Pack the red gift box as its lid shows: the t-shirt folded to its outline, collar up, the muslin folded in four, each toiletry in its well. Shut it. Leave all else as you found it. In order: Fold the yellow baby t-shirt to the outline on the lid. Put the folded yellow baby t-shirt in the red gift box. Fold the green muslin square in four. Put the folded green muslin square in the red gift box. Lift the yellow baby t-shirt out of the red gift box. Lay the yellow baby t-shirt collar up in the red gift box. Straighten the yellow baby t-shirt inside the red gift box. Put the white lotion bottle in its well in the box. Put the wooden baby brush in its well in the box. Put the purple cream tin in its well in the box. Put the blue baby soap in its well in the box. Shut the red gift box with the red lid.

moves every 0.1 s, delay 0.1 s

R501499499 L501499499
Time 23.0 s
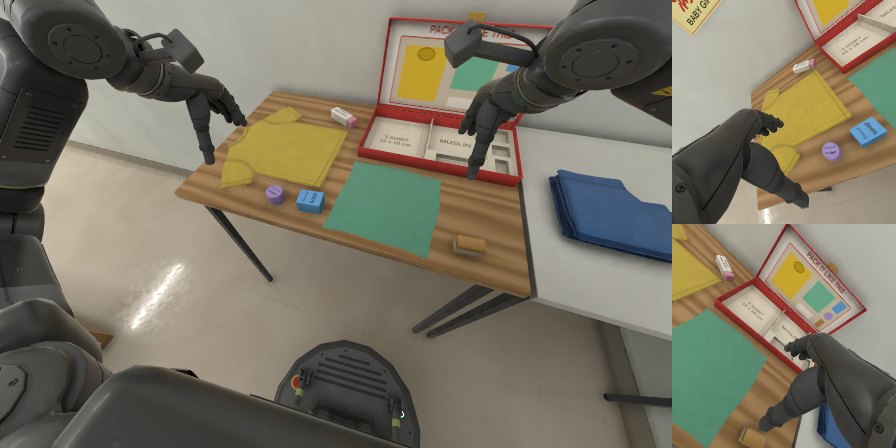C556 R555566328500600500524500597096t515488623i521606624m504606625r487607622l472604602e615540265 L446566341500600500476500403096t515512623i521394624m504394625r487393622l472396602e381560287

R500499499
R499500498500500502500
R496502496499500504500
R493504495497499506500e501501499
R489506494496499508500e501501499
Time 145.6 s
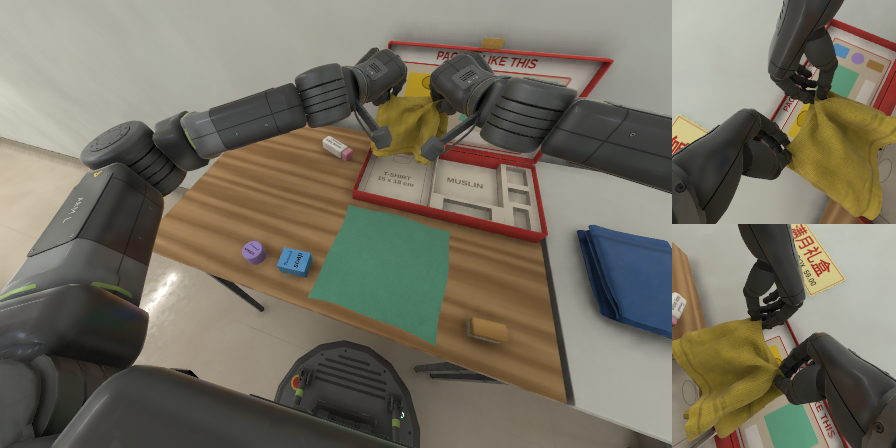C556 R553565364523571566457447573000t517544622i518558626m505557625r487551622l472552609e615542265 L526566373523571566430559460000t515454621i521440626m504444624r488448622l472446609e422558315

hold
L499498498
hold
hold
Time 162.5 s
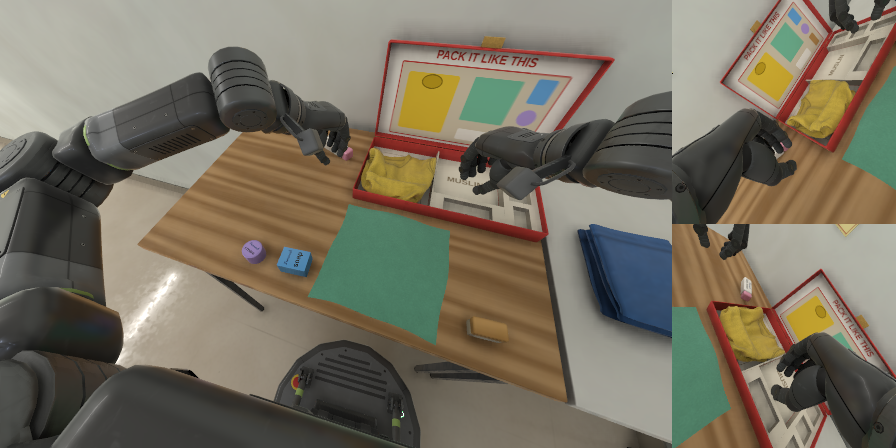C556 R562580323507598520470483594020t515529624i521564625m504564626r487564622l472567609e629543242 L496580344506598520425518436018t515470625i521437626m504437625r488436621l472434609e399555305

R496506519501487495500t500499500i500501500m500501500r500501500l500501500
R495506520501486495500t500497500i500503500m500503500r500503500l500503500
R495506522501485495500t500499500i500501500m500501500r500501500l501501500e493499514
R495507523501483495500t500497500i500503500m500504500r500504500l501504500
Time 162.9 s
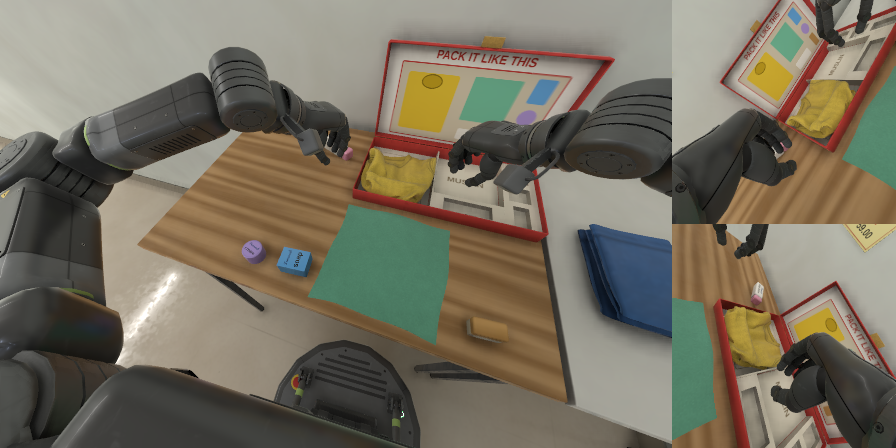C556 R561583330509597522453485587023t515527624i521566625m504566626r487566622l472568609e627544247 L496580344506598519425517436018t515470625i521437626m504437625r488436621l472434609e399555305

R495507524501483494500t500499500i500501500m500501500r500501500l500501500
R496508525501483494500t500496500i500504500m500504500r500504500l500504500
R495507525502483494500t500499500i500501500m500500499r500501500l500501500
R495507525502482494500t500496500i500504500m500504500r500504500l500504500
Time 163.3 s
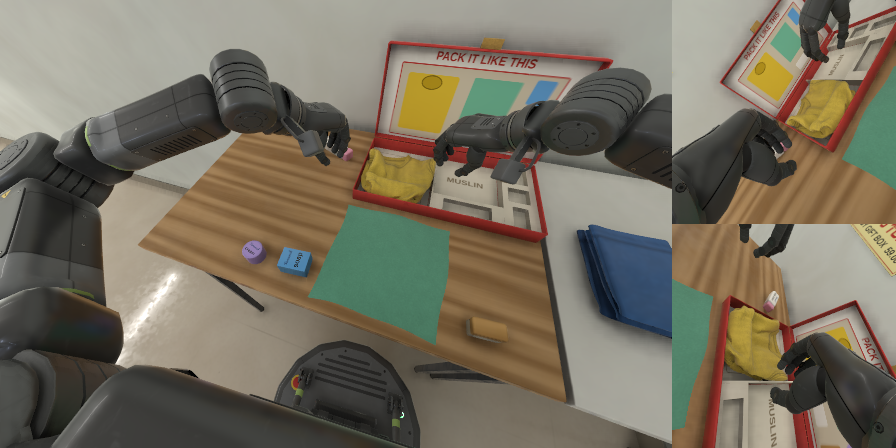C556 R559587341511596525432489573029t515525624i521568625m504569626r487569622l472571609e623545255 L496580344506598520425518436018t515470625i521437626m504437625r488436621l472434609e399555305

R495507525501482493500t500499500i500501500m500501500r500501500l500501500
R496508525501482493500t500496500i500504500m500505500r500504500l500504500
R496508525501483494500t500499500i500501500m500501500r501500500l500501500
R496510524501485495500t500496500i500504500m500504500r500504500l500504500
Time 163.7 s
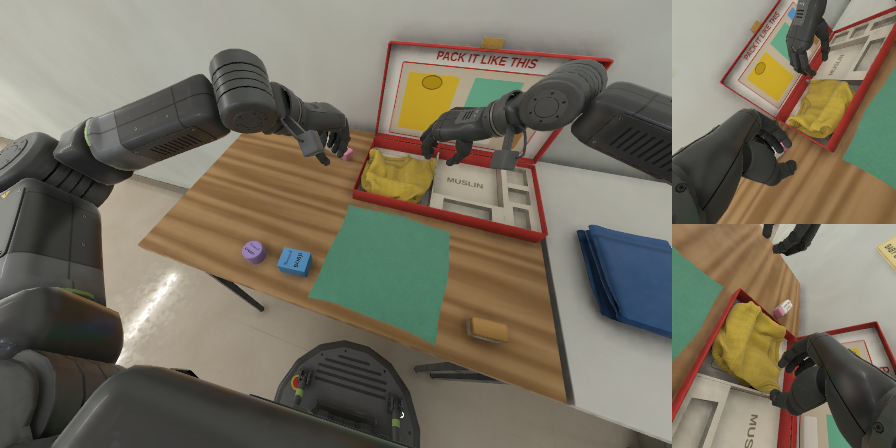C556 R557591353513595529414496551036t515522624i521572625m504573625r487573622l472575609e615548266 L496580344506598520425518436018t515470625i521437626m504437625r488436621l472434609e399555304

R497512523501488496500m500502500e480508521
R497517522501492497500i500502500l500502500e481509518
R498520522
R499521520
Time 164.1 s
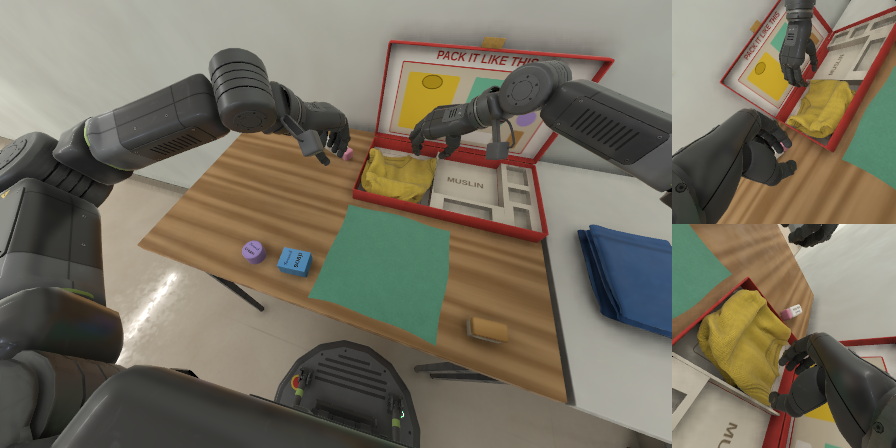C556 R556596362512594531407500538041t514519624i521575625m504575625r487576622l472578609e609551272 L496580343506598519425518436018t515470625i521437626m504437625r488436621l472434609e399555304

R500519517
R500513511
hold
R500500500
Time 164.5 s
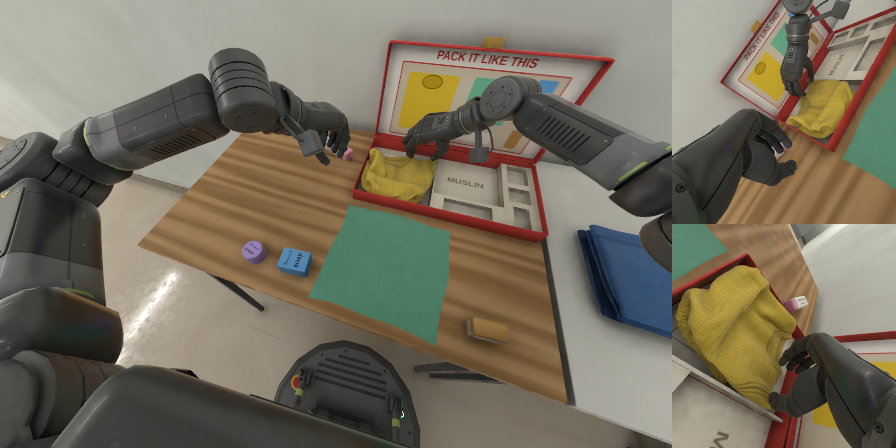C556 R555604369513594532407500537042t514519624i521575625m504575625r487576622l472578609e603556277 L496580343506598519425518436018t515470625i521437626m504437625r488436621l472434609e399555304

hold
hold
hold
R500501499
R500503500
